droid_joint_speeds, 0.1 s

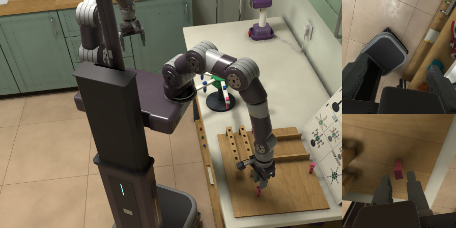R joints 108 46 31 86 -1 17 -66, -64 -560 100, -1 0 -100, -65 -76 0, 26. L joints 5 13 32 101 0 34 35, 412 219 274, 0 0 -100, 64 -77 0, 94. Torso joints 838. Base. Camera -1031 -707 1363, 65 34 -68, 40 -91 -7

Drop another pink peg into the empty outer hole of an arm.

[0.00, 0.22, 0.02, -0.15, 0.00, -0.09, 0.09, 0.73, 0.00, 0.00, 0.00, 0.00, 0.00, 0.00, -0.01, 0.00, 0.001, 0.000, 0.000, 0.00]
